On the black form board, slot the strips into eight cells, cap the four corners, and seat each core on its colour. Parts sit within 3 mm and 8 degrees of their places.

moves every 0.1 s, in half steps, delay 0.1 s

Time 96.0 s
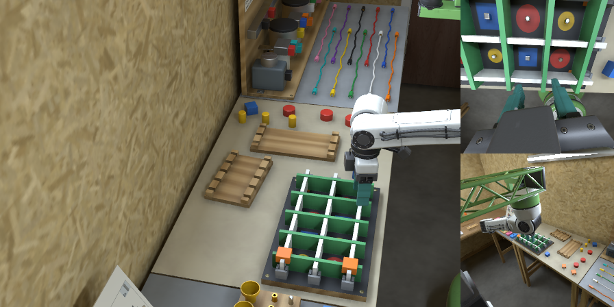C536 R565749550499600500502500600050e638669517

R530510610502486499500
R530510610501484498500
R530510610499484498500
R530512610500486500500
R531512612500486500500
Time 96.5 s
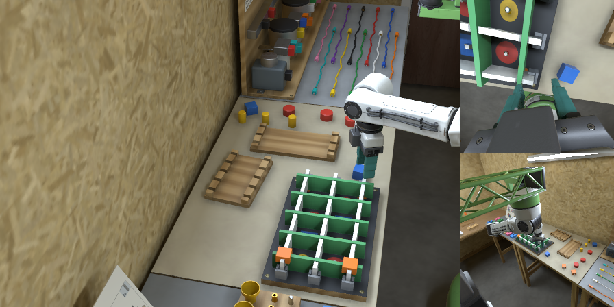C536 R573752579500600500488500599050e630681521

R530512610502484499500
R530514610502484499500
R532514609500486500500
R531512612500486500500e435572571
R530514610500484500500e417550572
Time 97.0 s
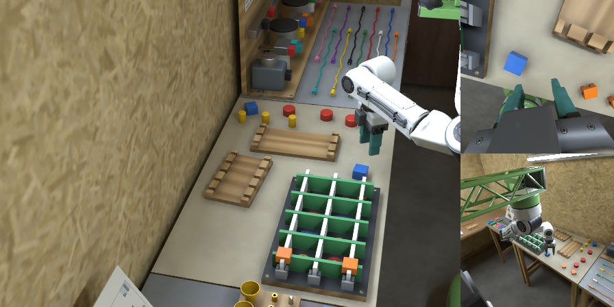C536 R581755609500600500475500597050e616700533

R529514606500486500500e398528571
R527512600500486500500e397516576
R524510581502488499500e429518571
R517508558502492499500e457516552
R508504529e479508527
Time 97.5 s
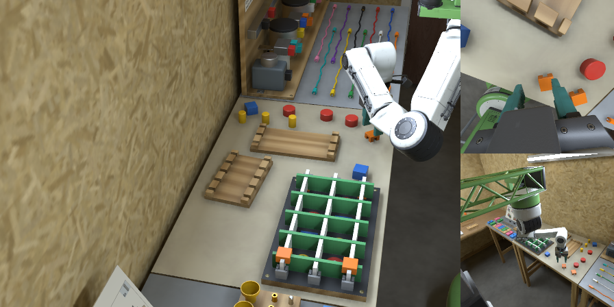C536 R588759635500600500462500593050e592709553

R503500510
R500498500500500500500
hold
hold
R500514500
R500528500500498500500
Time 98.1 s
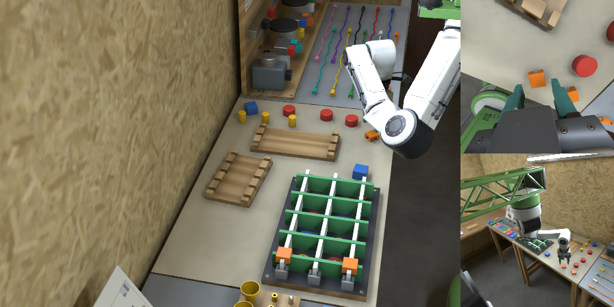C536 R589759639500600500461500592050e590711557

R500534500
R500530500500500500460
R500522500500500500460
R500510500500500500460
R500504500
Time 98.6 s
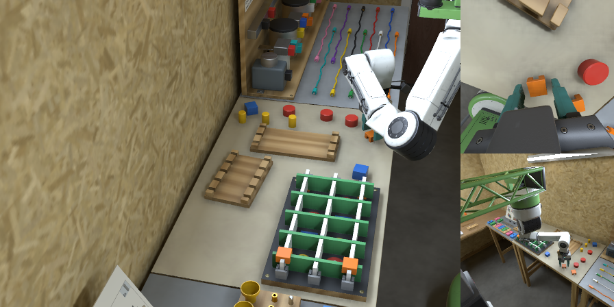C536 R589767639500600500460500592050e591712556

hold
R500500500500500500460
R500498500500500500466
hold
hold
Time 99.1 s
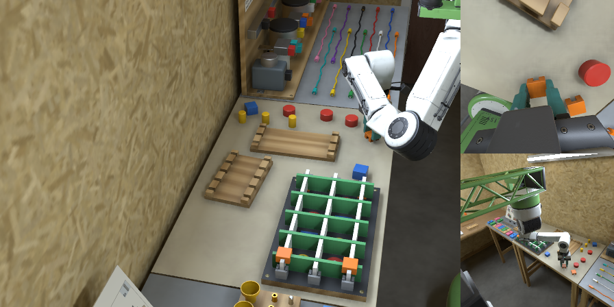C536 R589767639500600500460500592031e592712556

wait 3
R500480494500502500500
R497458484500504500500
R488444460500510500500
R481440435500518500500
R477444415500524500500
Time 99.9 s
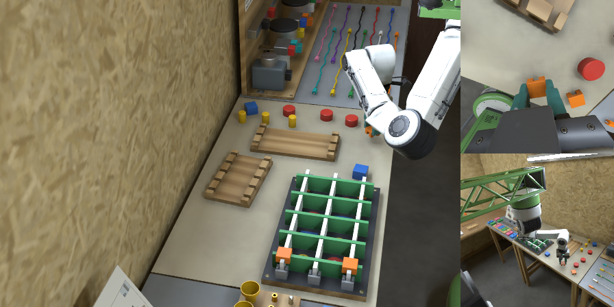C536 R588760635500600500464500593031e591708552

R474454403500526500500
R472468396500528500500
R471476392500528500500
R470484390500530500500e566394425
R470490390500530500500
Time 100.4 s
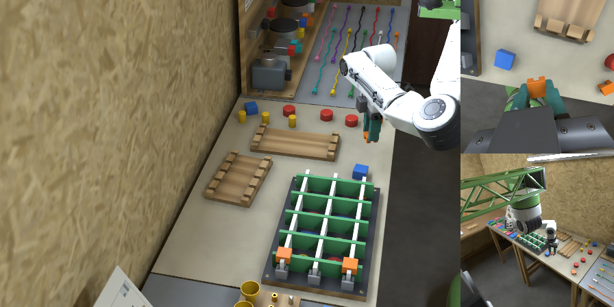C536 R581749609500600500487500599031e600683529

R469494388498530501500
R470498390498530501500
R472502396500528500500
R474506403500526500500
R480510423500522500500
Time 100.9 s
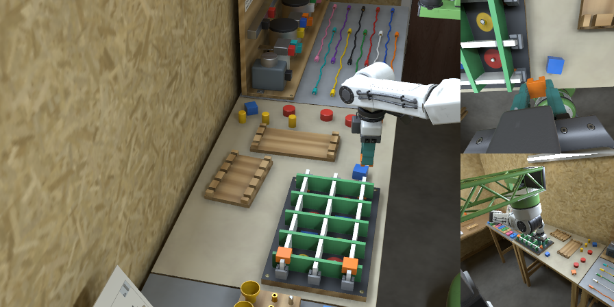C536 R573748580500600500514500599031e618661517

R486512446500516500500
R492508471498508501500
hold
hold
hold
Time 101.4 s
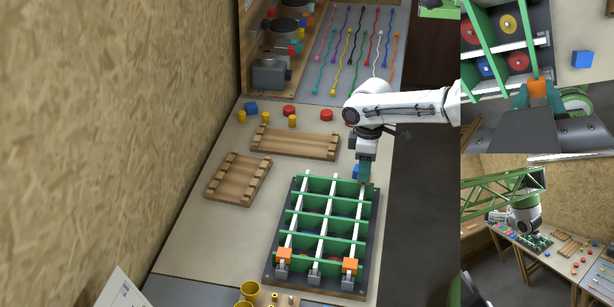C536 R569750568500600500526500597031e624657515

hold
hold
R501500502
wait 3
R501504502
R502510501502502499500
R502516499
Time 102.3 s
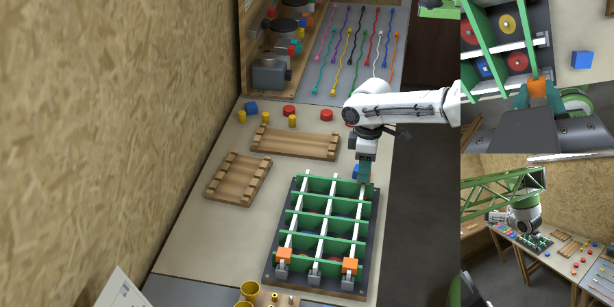C536 R570751568500600500526500597031e623657515

R500520500500500500500e494508502
R501522502
R500526500
R500530500
R502528499
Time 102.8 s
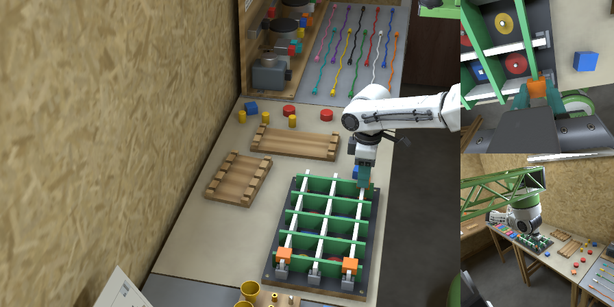C536 R570755568500600500527500596031e623660516

hold
hold
R502512499
R502502499
R502500501
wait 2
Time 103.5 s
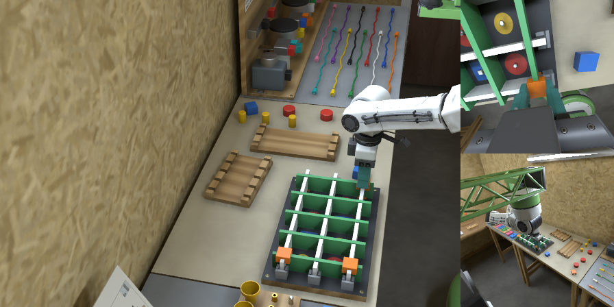C536 R570755568500600500527500596031e623660516

R500498500500500500511
hold
hold
hold
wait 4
R501484502
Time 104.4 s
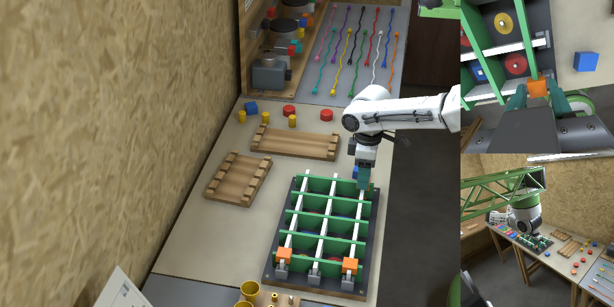C536 R570755568500600500527500596042e623660516

R502470506
R508470529500506500500
R516480556500514500508
R524490581500518500500
R528496596500522500500e432522518
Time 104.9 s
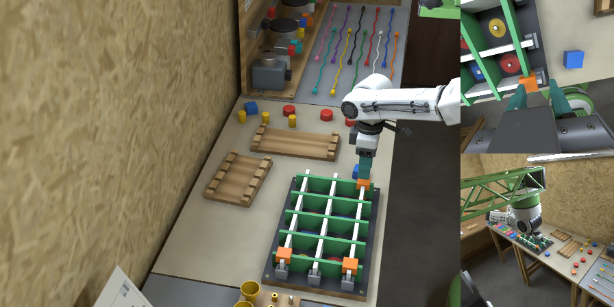C536 R571749574500600500531500595042e620658516

R531502606500524500500e415534529
R530506610500524500500
R531510612500524500500
R532512609500524500500
R532514609500524500500
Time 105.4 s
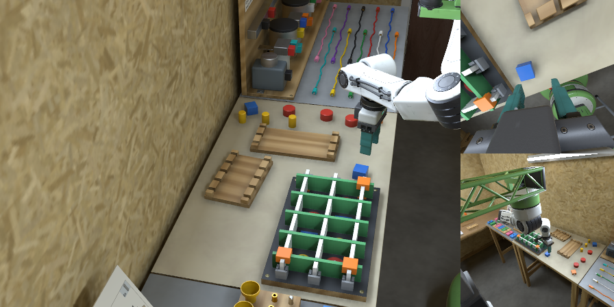C536 R579750602499600500551500586050e598669525

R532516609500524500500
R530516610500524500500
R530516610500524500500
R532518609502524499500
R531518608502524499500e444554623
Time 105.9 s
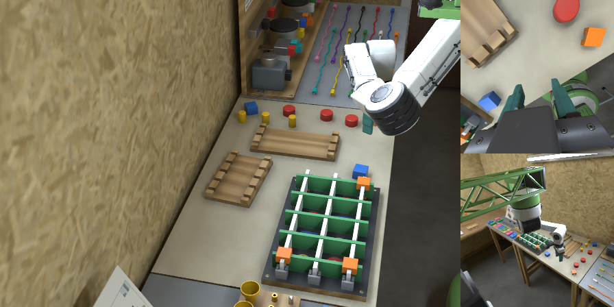C536 R587754631499600500569501573050e574688550

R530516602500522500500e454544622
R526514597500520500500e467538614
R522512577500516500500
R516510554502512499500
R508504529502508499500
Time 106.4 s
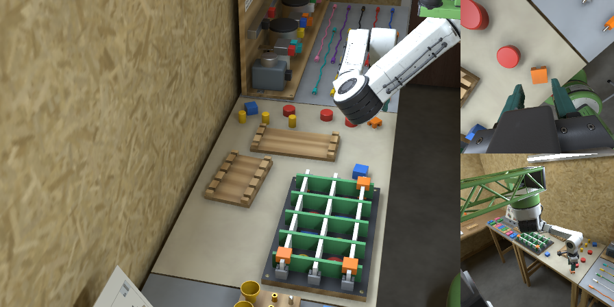C536 R595759657500600499581501558050e564700580

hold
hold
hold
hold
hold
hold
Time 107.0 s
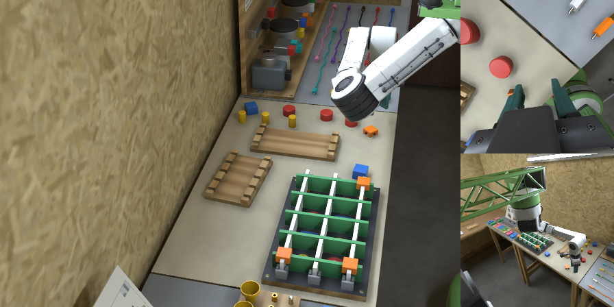C536 R596759661500600500583500555050e563701584

hold
R492500481500502500500
R485500463
R479498450500504500500
R477500448500506500500
R479500450500506500500
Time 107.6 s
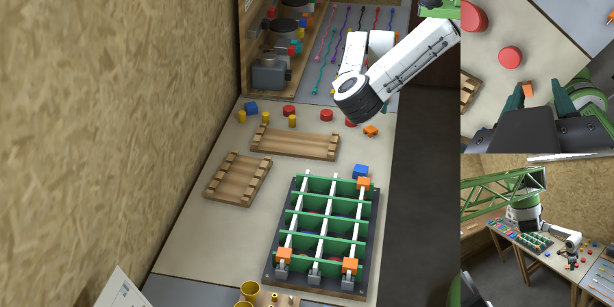C536 R592759653500600500585500553050e564697576

R481500458500504500500
R488500474
hold
hold
hold
R500512500
